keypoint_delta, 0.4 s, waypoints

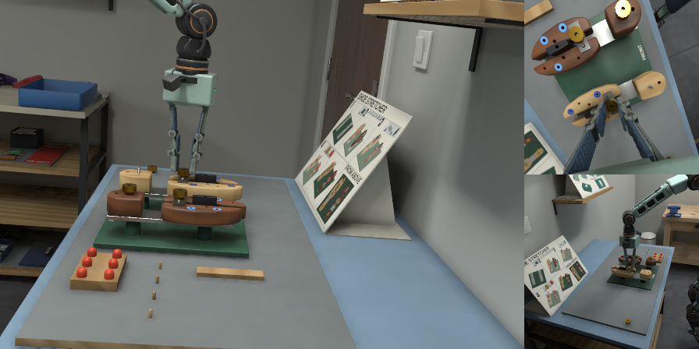R -127 301 1206, -1 100 0, -100 -1 9, 24. Base. Camera 1229, 3 25 97, 99 -10 0

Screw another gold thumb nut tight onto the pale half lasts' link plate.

R501500501488500494513500502 B500500500
